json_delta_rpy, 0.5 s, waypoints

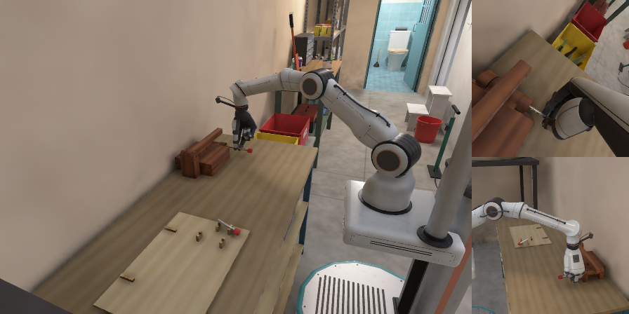R 714 -314 60, 3 50 -87, -7 -87 -50, 3, tips 22 54 176, 34 79 178, 10 79 177, -14 60 79, -31 59 72. Base. Camera 258 953 710, 30 -83 -47, -94 -33 -3

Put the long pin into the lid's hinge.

{"arm": {"position": {"x": 2.2, "y": 0.2, "z": 1.3}, "grip": 0.00, "thumb": {"thumb_x": 5.0, "thumb_y": 34.0, "thumb_z": -15.0}, "index": {"index_x": -3.9, "index_y": -17.2, "index_z": -7.0}, "middle": {"middle_x": -2.0, "middle_y": -17.0, "middle_z": -8.0}, "ring": {"ring_x": -1.0, "ring_y": 1.0, "ring_z": 0.0}, "little": {"little_x": 0.6, "little_y": 0.0, "little_z": -0.1}}, "base": {"forward": 0.1, "left": 0.0, "turn_left": 0.0}}
